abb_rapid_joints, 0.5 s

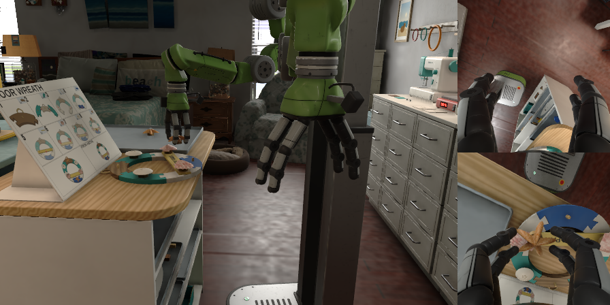R joints -23 -39 84 57 46 -128 -39, 402 -58 77, 1 0 -100, -31 95 0, 53, tips 18 -34 146, 18 35 146, -18 35 147, -18 -35 147. L joints 78 -13 87 38 121 147 -118, 171 620 173, 0 0 -100, 95 33 0, 126, tips 18 74 147, 18 -74 147, -18 -74 147, -18 74 147. Torso joints 792. Base. Camera 352 1161 359, -10 -96 -26, -100 10 1
T_ROB_R: MoveAbsJ [-23.3,-38.6,84.3,57.3,45.8,-128.3,-38.6], vmax, fine, tool0;
T_ROB_R: g_MoveTo 53.4;
T_ROB_R: Set_thumb [18.4,-34.4,146.4];
T_ROB_R: Set_index [18.4,35.0,146.5];
T_ROB_R: Set_middle [-18.4,34.7,146.8];
T_ROB_R: Set_ring [-18.4,-34.8,146.7];
T_ROB_L: MoveAbsJ [77.9,-12.8,86.8,38.5,120.5,147.2,-118.3], vmax, fine, tool0;
T_ROB_L: g_MoveTo 126.1;
T_ROB_L: Set_thumb [18.4,74.0,146.6];
T_ROB_L: Set_index [18.4,-74.0,146.5];
T_ROB_L: Set_middle [-18.4,-74.0,146.5];
T_ROB_L: Set_ring [-18.4,74.1,146.5];
Set_torso [791.5];
Set_base [0.0,0.0,0.0];

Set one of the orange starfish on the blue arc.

T_ROB_R: MoveAbsJ [-33.9,-32.5,81.1,51.2,43.1,-122.6,-29.3], vmax, fine, tool0;
T_ROB_R: g_MoveTo 39.0;
T_ROB_R: Set_thumb [18.4,-31.6,146.7];
T_ROB_R: Set_index [18.4,32.2,146.9];
T_ROB_R: Set_middle [-18.4,32.0,146.5];
T_ROB_R: Set_ring [-18.4,-32.4,146.5];
T_ROB_L: MoveAbsJ [77.9,-13.0,87.0,38.5,120.5,147.3,-118.4], vmax, fine, tool0;
